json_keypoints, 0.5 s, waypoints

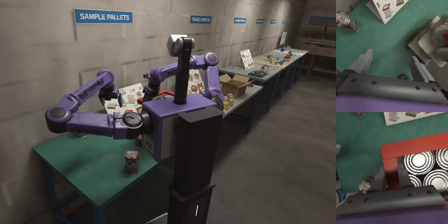R 375 10 336, 38 14 -91, 33 -94 -1, 32. L 435 204 334, 36 -26 -90, -59 -81 0, 94. Base. Camera -713 585 847, 75 -51 -42, -54 -84 6
{"right": {"points": [329.5, -6.9, 445.9, 366.9, 34.2, 336.4, 383.9, -14.5, 336.1]}, "left": {"points": [392.6, 235.3, 441.2, 401.8, 157.7, 333.7, 469.1, 249.8, 333.4]}, "base": [0.0, 0.0, 0.000]}

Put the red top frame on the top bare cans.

{"right": {"points": [328.9, -4.9, 432.9, 368.1, 30.6, 323.2, 381.8, -8.4, 323.2]}, "left": {"points": [392.4, 235.3, 441.1, 401.6, 157.9, 333.5, 469.0, 249.8, 333.6]}, "base": [-0.9, 0.0, -0.001]}
